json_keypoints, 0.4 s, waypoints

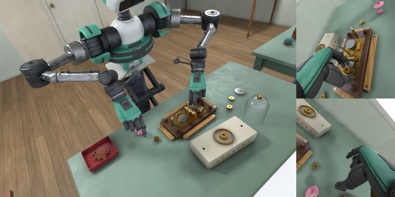R 517 -270 149, 0 0 -100, 100 0 0, 54, tips 15 0 125, 15 94 125, 6 43 74, -10 40 66, -22 39 60. L 492 58 67, 0 0 -100, -66 75 0, 27, tips 15 -25 125, 24 -68 126, 7 -68 125, -10 -40 64, -22 -40 58. Base. Camera 966 -426 674, -68 35 -64, 56 81 -16
{"right": {"points": [517.2, -269.2, 268.9, 479.7, -269.6, 149.1, 553.6, -269.8, 148.8], "thumb": [14.8, -0.2, 124.7], "index": [15.0, 94.0, 125.5], "middle": [6.2, 43.4, 73.8], "ring": [-10.0, 39.9, 66.3], "little": [-21.5, 38.6, 59.6]}, "left": {"points": [492.4, 57.3, 187.0, 476.5, 75.5, 67.1, 507.5, 40.0, 66.9], "thumb": [14.8, -25.5, 124.8], "index": [24.1, -67.6, 125.9], "middle": [6.5, -67.5, 125.4], "ring": [-9.7, -40.0, 64.1], "little": [-21.9, -39.7, 58.1]}, "base": [0.0, 0.0, 0.000]}

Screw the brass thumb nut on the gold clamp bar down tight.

{"right": {"points": [517.3, -269.2, 268.8, 479.6, -269.7, 149.0, 553.9, -269.8, 148.7], "thumb": [14.9, -0.2, 124.7], "index": [15.0, 94.2, 125.5], "middle": [6.2, 43.8, 73.1], "ring": [-10.0, 39.9, 65.7], "little": [-21.1, 39.1, 59.3]}, "left": {"points": [492.5, 57.8, 187.2, 469.1, 59.0, 67.2, 516.7, 58.0, 67.3], "thumb": [14.7, -25.7, 124.8], "index": [24.1, -67.7, 125.9], "middle": [6.6, -67.6, 125.3], "ring": [-9.7, -40.1, 65.3], "little": [-20.9, -39.7, 59.1]}}
